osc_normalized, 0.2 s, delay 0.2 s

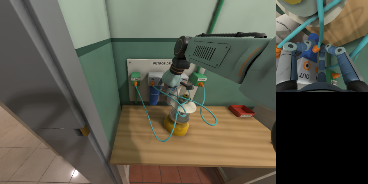R 538 82 221, 20 15 -97, -35 93 7, 14, tips 0 -26 144, -1 3 141, -14 7 147. Base. Camera 111 213 523, 82 3 -57, 4 -100 0

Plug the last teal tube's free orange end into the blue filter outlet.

[0.000, 0.000, 0.000, 0.000, 0.000, 0.000, 0.75, 0.000, 0.000, 0.000, 0.000, 0.000, 0.000, 0.000, 0.000, 0.000, 0.000, 0.000, 0.000]
